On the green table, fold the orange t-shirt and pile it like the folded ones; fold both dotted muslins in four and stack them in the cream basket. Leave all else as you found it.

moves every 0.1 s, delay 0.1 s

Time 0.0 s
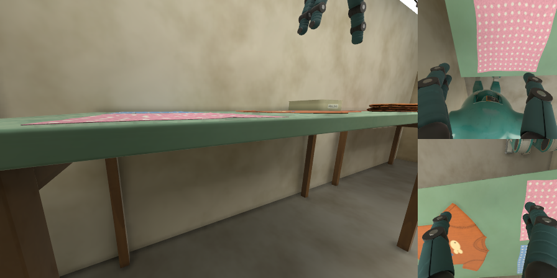C510 R563458334499600500406500465126t500425646i512574647m488574647e610417278 L465445309500600500593500536126t500575645i512426647m488426647e409414267 E479511

hold
R500498500 L500499500
R500495500e498492497 L500495500e500500503
R500490499e497485494 L501489499e500498505
R500485499e497480494 L501485499e501493504
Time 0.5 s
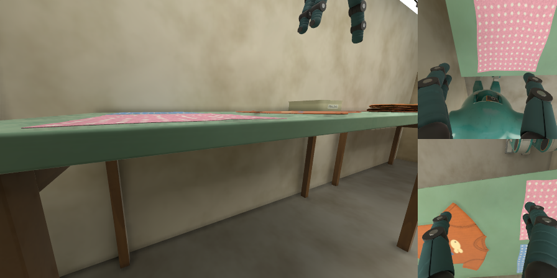C510 R563458334499600500406500465126t500425646i512574647m488574647e610417277 L465445309500600500593500536126t500575645i512426647m488426647e409415268 E479511

R501482500e497477495 L500482499e501489503
R500478500501500500500e496474494 L500477500e502486502
R500474500e495473494 L500474500501500500500e504484501
R500475500e495474495 L500476500e504483500
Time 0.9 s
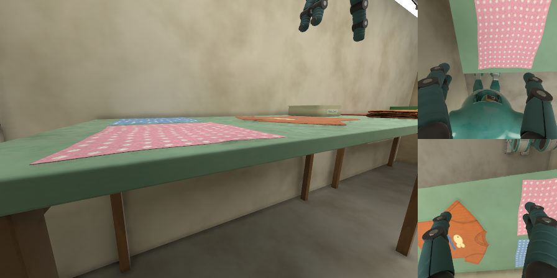C510 R563456333499600501406500465126t500425646i512574647m488574647e607413274 L465443308500600501593500536126t500575645i512426647m488426647e411417269 E479511

R500478500e496476496 L500478500e503483500
R500480500e497477497 L500480500e503483500
R500479500e497477497 L500480500e503482499
R500478500e497477497 L500479500e503482499
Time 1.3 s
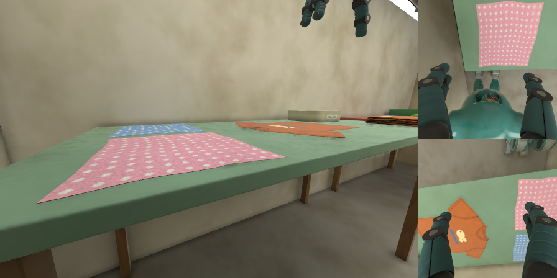C510 R563455333499600501406500465126t500425646i512574647m488574647e606412272 L465442308500600501593499536126t500575645i512426647m488426647e412419268 E479511

R500480500e498477497 L500479500e503482499
R500479500e498476496 L500479500e503481499
R500478500e497475496 L500478499e503480498
R500479499e498476496 L500479499e503480498
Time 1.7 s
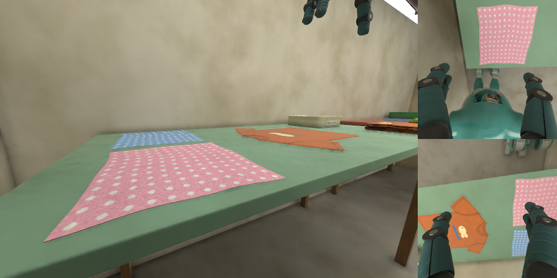C510 R564455332499600501406500465126t500425646i512574647m488574647e605411270 L465441307500600501593499536126t500575645i512426647m488426647e413420267 E479511

R500478499e498476495 L500478500e503479497
R500479500e497475495 L501479500e503479497
R500478500501500501500e497475495 L501478499501500500500e503479496
R500479500e498476495 L500479499e503479496
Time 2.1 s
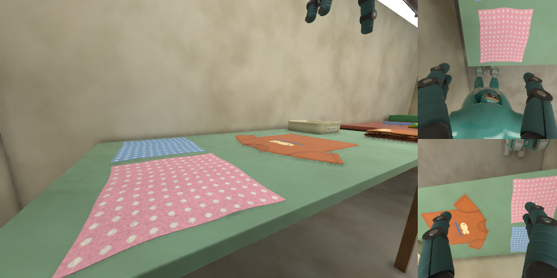C510 R564455330499600501406500465126t500425646i512574647m488574647e604410268 L466441305500600501593500536126t500575645i512426647m488426647e415421264 E479511

R501479499e497475495 L500479499e503479496
R501479499e496473495 L500479500e504478495
R500479499e496472495 L500479500e504478494
R500479500e495472495 L500480499500500501500e505477493
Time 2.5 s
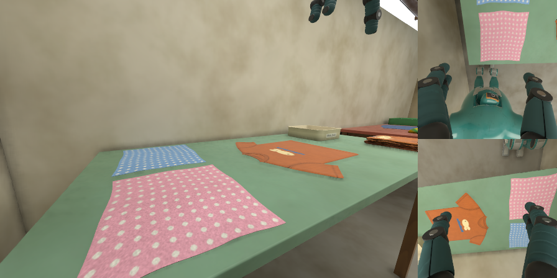C510 R565456329499600502406499465126t500425646i512574647m488574647e603407263 L467443304500600502593499536126t500575645i512426647m488426647e417421260 E479511

R500479500e493471494 L501479499e506477492
R500480500e493471494 L500479500e507478491
R500480500e493472495 L500480500e507478490
R500483501e495476498 L500484501e508480489
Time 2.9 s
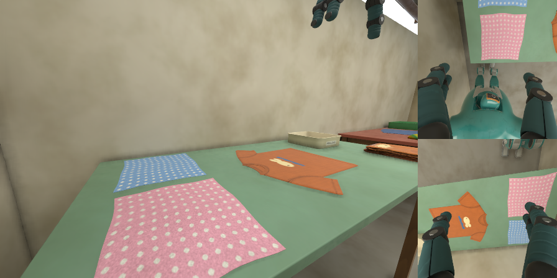C510 R565460327499600502406499465126t500425646i512574647m488574647e600407260 L467446302499600502593500536126t500575645i512426647m488426647e421423255 E479511

R499488501e496481500 L499489502e509483488
R499494502499500499500e497488502 L499494503499500499500e509489491
R499500503 L499500504
R500504503499500500500 L498504504499500500500
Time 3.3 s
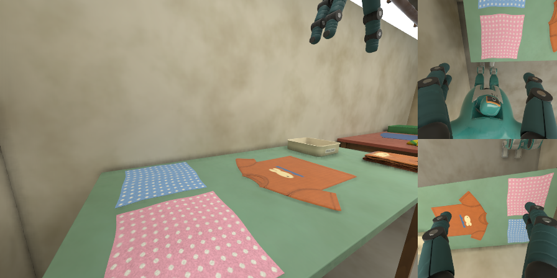C510 R565466327499600501406500465126t500425646i512574647m488574647e599412260 L467452302500600501593500536126t500575645i512426647m488426647e424428251 E479511

R500502502
L501495499501500500500
hold
hold
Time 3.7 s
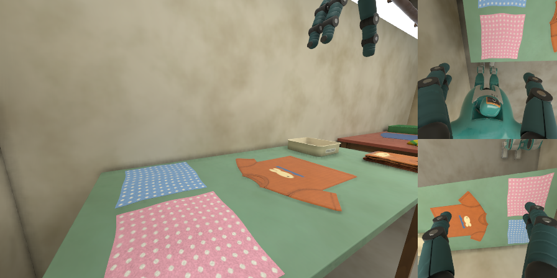C510 R565466328499600500406499465126t500425646i512574647m488574647e598411261 L467453303500600500593500536126t500575645i512426647m488426647e425428252 E479511

E493503
E471512
E440525
E414536
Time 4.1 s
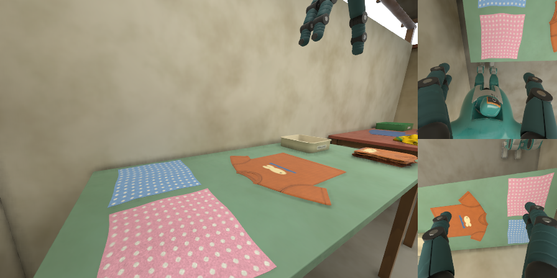C512 R554465334499600500411499455126t500425646i512574647m488574647e594410271 L459452299500600500589500545126t500575645i512426647m488426647e423427244 E474514

E405540
E419534
E448522
hold
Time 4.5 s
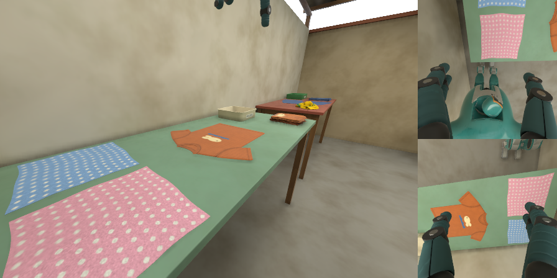C521 R514462347499600500432499427126t500425646i512574647m488574647e573407301 L437449281500600500568500573126t500575645i512426647m488426647e422424216 E453522

hold
hold
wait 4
B500499500
B501497500
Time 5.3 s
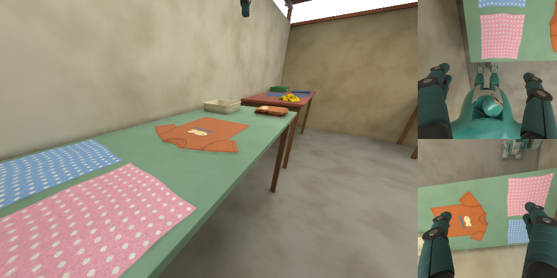C522 R510461347499600500434499425126t500425646i512574647m488574647e571407304 L435448279500600500565500576126t500575645i512426647m488426647e422424214 E451523

B502494500
B502492500
B503490500
B504488500
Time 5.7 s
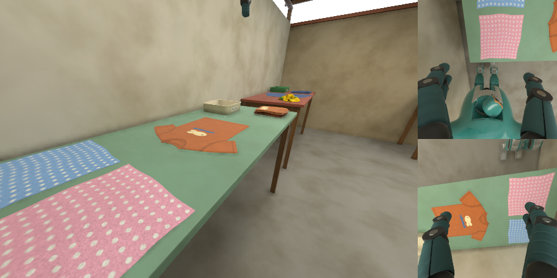C522 R510461347499600500434499425126t500425646i512574647m488574647e571407304 L435448279500600501565500576126t500575645i512426647m488426647e423424214 E451523

B504486500
B504484500
B505481500
B506479500
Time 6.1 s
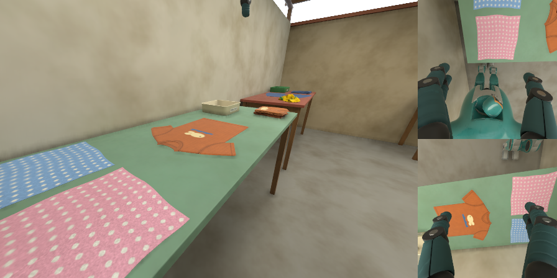C522 R510461347499600500434499425126t500425646i512574647m488574647e571407305 L435448279500600501565500576126t500575645i512426647m488426647e423424215 E451523

B507478500
B507476500
B507475500
B508473500
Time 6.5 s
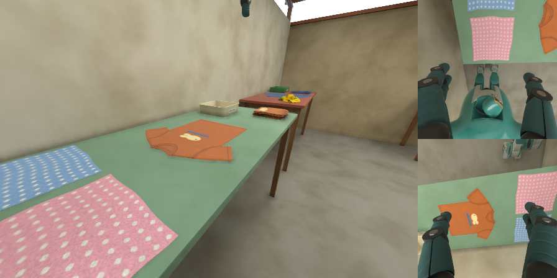C522 R510461347499600500434499425126t500425646i512574647m488574647e572407305 L435448279500600501565500576126t500575645i512426647m488426647e423424215 E451523

B509471500
B509469500
B509468500
B509467500
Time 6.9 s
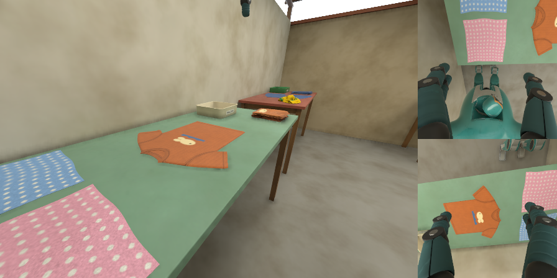C522 R510461347499600500434499425126t500425646i512574647m488574647e571407304 L435448279500600501565500576126t500575645i512426647m488426647e422424213 E451523

B510466500
B510464500
B511463500
B511463500
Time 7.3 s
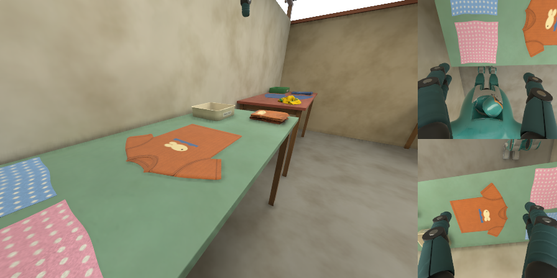C522 R510461347499600500434499425126t500425646i512574647m488574647e571407304 L435448279500600501565500576126t500575645i512426647m488426647e423424214 E451523

B511462500
B511461500
B511461500
B512460500
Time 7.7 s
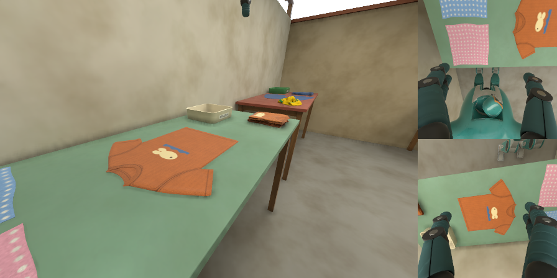C522 R510461347499600500434499425126t500425646i512574647m488574647e572407306 L435448279500600501565500576126t500575645i512426647m488426647e423424215 E451523

B512460500
B512460500
B511460500
B511459500
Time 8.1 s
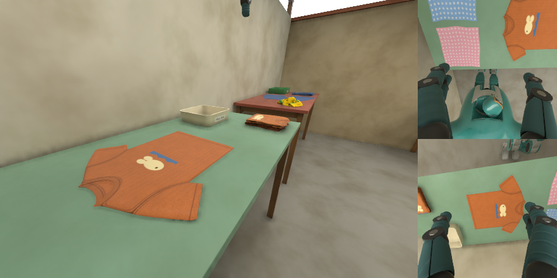C522 R510461347499600500434499425126t500425646i512574647m488574647e571407303 L435448279500600501565500576126t500575645i512426647m488426647e422424213 E451523

B512460500
B512460500
B511461500
B511461500
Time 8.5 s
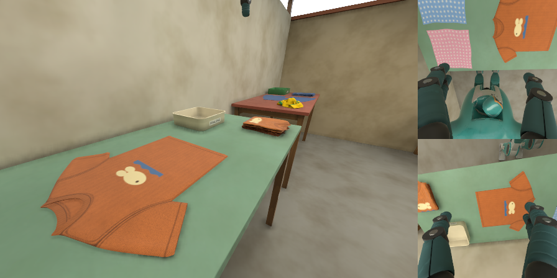C522 R510461347499600500434499425126t500425646i512574647m488574647e572407305 L435448279500600501565500576126t500575645i512426647m488426647e423424215 E451523

B511462500
B511463500
B511464500
B510464500
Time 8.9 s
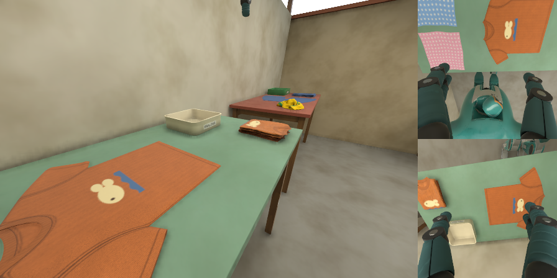C522 R510461347499600500434499425126t500425646i512574647m488574647e572407305 L435448279500600501565500576126t500575645i512426647m488426647e423424215 E451523

B510465500
B509467500
B509469500
B509470500
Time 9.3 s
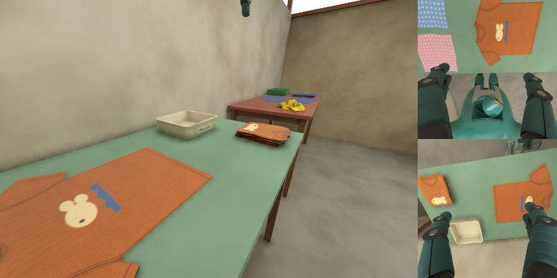C522 R510461347499600500434499425126t500425646i512574647m488574647e571407305 L435448279500600500565500576126t500575645i512426647m488426647e423424215 E451523

B509471500
B508473500
B507475500
B506476500
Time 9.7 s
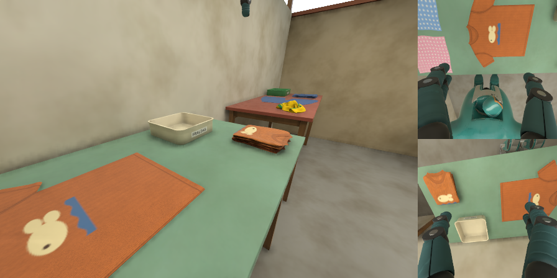C522 R510461347499600500434499425126t500425646i512574647m488574647e571407303 L435448279500600500565500576126t500575645i512426647m488426647e422424213 E451523

B506478500
B506480500
B506482500
B505484500
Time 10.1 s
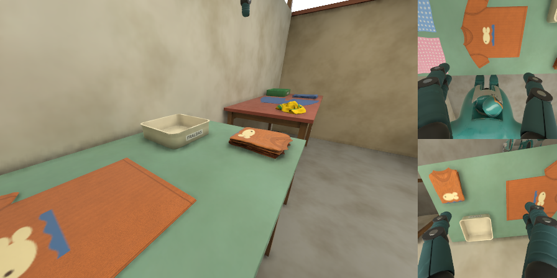C522 R510461347499600500434499425126t500425646i512574647m488574647e571407303 L435448279500600501565500576126t500575645i512426647m488426647e422424213 E451523

B504486500
B503488500
B503490500
B502493500
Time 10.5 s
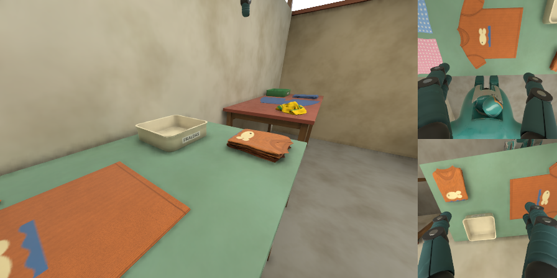C522 R510461347499600500434499425126t500425646i512574647m488574647e571407303 L435448279500600500565500576126t500575645i512426647m488426647e422424213 E451523

B501495500
B501497500
hold
hold
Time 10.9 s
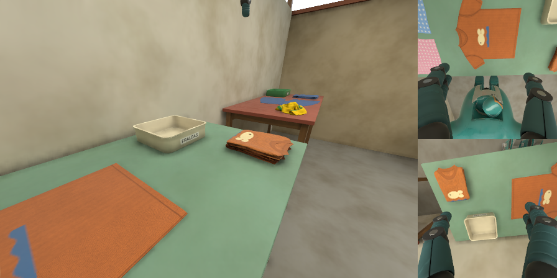C522 R510461347499600500434499425126t500425646i512574647m488574647e571407304 L435448279500600501565500576126t500575645i512426647m488426647e422424213 E451523

hold
hold
L500500500
hold
hold
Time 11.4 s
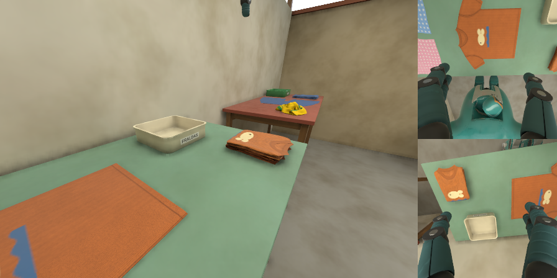C522 R510461347499600500434499425126t500425646i512574647m488574647e571407304 L435448279500600501565500576126t500575645i512426647m488426647e422424213 E451523

hold
E512508
E535525
E559543
E567549
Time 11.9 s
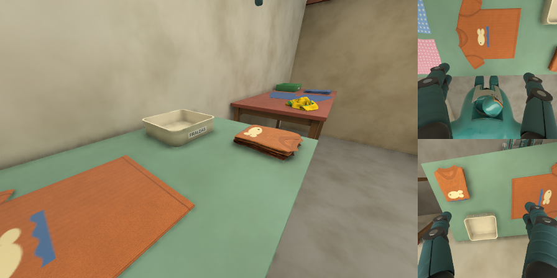C527 R524460346499600500426499433126t500425646i512574647m488574647e579405295 L441446287500600501574500568126t500575645i512426647m488426647e421422223 E458528

E553539
hold
hold
hold
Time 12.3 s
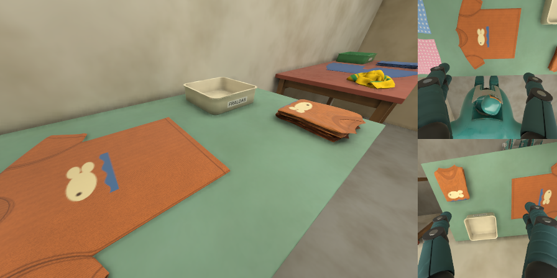C534 R544457341499600500415499447126t500425646i512574647m488574647e590402282 L452443297500600501584500554126t500575645i512426647m488426647e422419238 E468535

hold
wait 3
E512505
E538516
E571529
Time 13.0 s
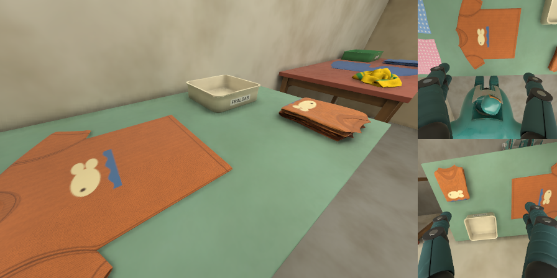C535 R546457340499600500414499448126t500425646i512574647m488574647e591402280 L454443298500600501585500552126t500575645i512426647m488426647e422419240 E469536

E595539
E601542
E586536
E556524
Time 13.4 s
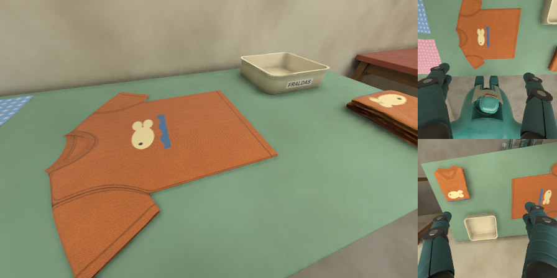C544 R585453316499600501401499486126t500425646i512574647m488574647e603399243 L484440313500600501599500515126t500575645i512426647m488426647e432416271 E492545

hold
hold
hold
hold
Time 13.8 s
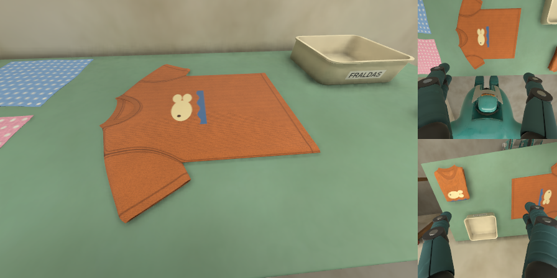C548 R596452304499600501400499500126t500425646i512574647m488574647e604398230 L495439315500600500600500501126t500575645i512426647m488426647e438415282 E500549

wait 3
R501500499
R504500498
R508499496501501501500
R512499494502502502500
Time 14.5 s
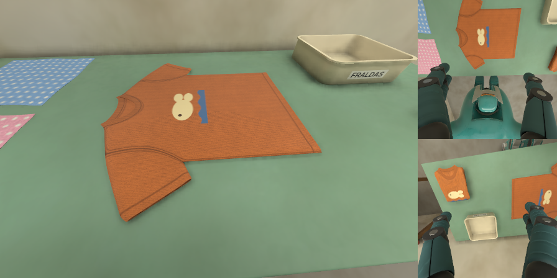C548 R598452304499600501400499500126t500425646i512574647m488574647e605398228 L496439315500600500600500501126t500575645i512426647m488426647e438415282 E500549

R515500491502502502500
R517502489501501502500
R518504488501501503500
R519507488502502504500
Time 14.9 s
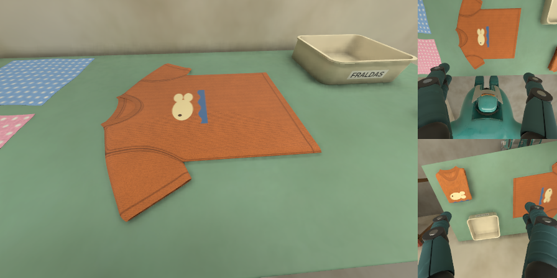C548 R604453300496600504400496502126t500425646i512574647m488574647e612402222 L496439315500600500600500501126t500575645i512426647m488426647e438415282 E500549

R519510487502501504500
R518514487502500505500
R515518488501499506500
R510522491501497507500
